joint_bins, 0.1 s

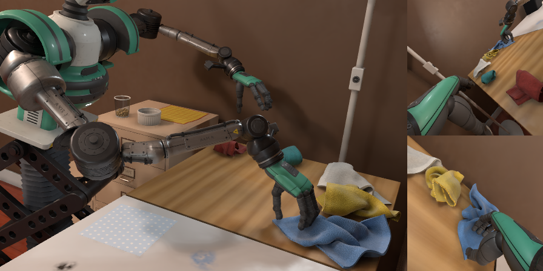R joints 65 22 -46 73 21 -73 44, 703 -158 201, 2 -1 -100, 98 -18 2, 39, tips 14 20 124, 21 74 125, 4 74 125, -13 75 122, -27 77 110. L joints 47 98 -48 107 139 -27 -57, 522 372 295, 28 -20 -94, -77 54 -34, 96, tips 15 13 123, 21 -105 124, 4 -106 125, -13 -107 121, -27 -101 104. Torso joints 166. Base. Camera 694 -1023 670, -22 92 -33, 97 25 7

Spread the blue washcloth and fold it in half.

126 129 128 130 127 130 128 107 128 128 128 128 128 128 128 128 128 128 128 128 128 128 128 128 128 128 128 128 128 128 255 128 128 128 128 128 128 128 128 128 128 128 128 128 128 128 128 128 128 128
